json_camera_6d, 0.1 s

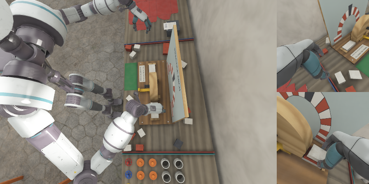R 120 131 906, 11 29 95, 99 -5 -11, 49, tips 22 22 153, 30 91 155, 6 91 155. L 25 -501 1006, 6 47 88, -95 -23 19, 75, tips 22 -10 153, 30 -105 154, 5 -106 154. Base. Camera 1024, -11 -30 -95
{"right": {"position": [0.120, 0.131, 0.906], "rotation": [-0.013, -0.955, 0.297, 0.993, -0.046, -0.105], "gripper": 0.049, "thumb": [0.022, 0.022, 0.153], "index": [0.030, 0.091, 0.155], "middle": [0.006, 0.091, 0.155]}, "left": {"position": [0.025, -0.501, 1.006], "rotation": [-0.292, 0.850, -0.439, -0.955, -0.231, 0.186], "gripper": 0.075, "thumb": [0.022, -0.010, 0.153], "index": [0.030, -0.105, 0.154], "middle": [0.005, -0.106, 0.154]}, "base": [0.000, 0.000, 0.000]}

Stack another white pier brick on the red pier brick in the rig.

{"right": {"position": [0.120, 0.128, 0.910], "rotation": [-0.013, -0.955, 0.296, 0.993, -0.046, -0.105], "gripper": 0.034, "thumb": [0.022, 0.041, 0.150], "index": [0.030, 0.079, 0.152], "middle": [0.006, 0.084, 0.153]}, "left": {"position": [0.025, -0.500, 1.006], "rotation": [-0.291, 0.850, -0.439, -0.955, -0.231, 0.186], "gripper": 0.075, "thumb": [0.022, -0.011, 0.153], "index": [0.030, -0.104, 0.155], "middle": [0.005, -0.106, 0.154]}, "base": [0.000, 0.000, 0.000]}
